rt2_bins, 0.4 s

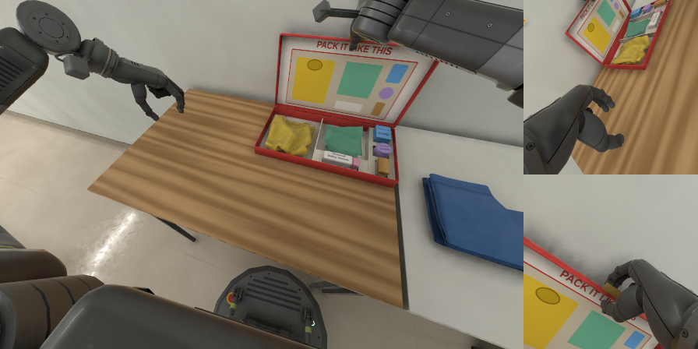R 754 -82 262, 56 -5 -82, 82 -8 57, 24, tips 15 28 123, 24 68 125, 6 68 125, -10 40 64, -21 39 58. L 484 384 164, 0 0 -100, -71 71 0, 52, tips 15 -13 124, 23 -81 126, 6 -80 125, -10 -40 66, -21 -39 60. Base. Camera 146 21 458, 53 16 -83, 24 -97 -4

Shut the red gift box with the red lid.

0 121 129 130 129 131 128 220 128 130 128 128 126 128 128 126 128 128 128 126 128 128 127 128 128 128 128 128 128 116 128 128 128 128 128 128 128 128 128 128 128 128 128 128 128 128 128 128
